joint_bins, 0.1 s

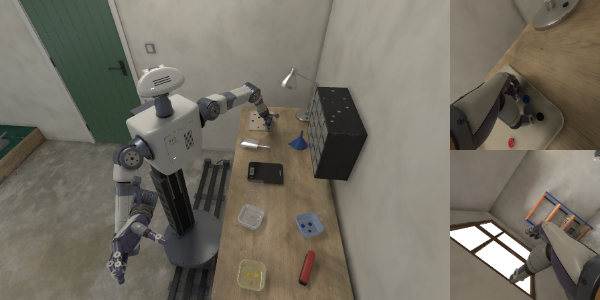R joints 30 34 4 136 -21 -79 116, 523 -417 616, 99 -4 16, -6 -98 16, 96, tips 15 -12 123, 21 106 124, 4 106 125, -13 107 122, -28 104 102. L joints 8 83 -108 48 64 -1 135, 26 865 0, 0 0 -100, 24 -97 0, 18, tips 17 -24 107, 17 -70 108, 6 -43 74, -10 -40 66, -21 -39 59. Torso joints 804. Base. Camera 857 -452 1188, -52 51 -68, 73 68 -5

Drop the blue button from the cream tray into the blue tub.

128 128 128 128 128 128 128 255 128 128 128 128 128 128 128 128 128 128 128 128 128 128 128 130 128 125 128 129 128 128 48 128 128 128 128 128 128 128 128 128 128 128 128 128 128 128 128 128 128 128
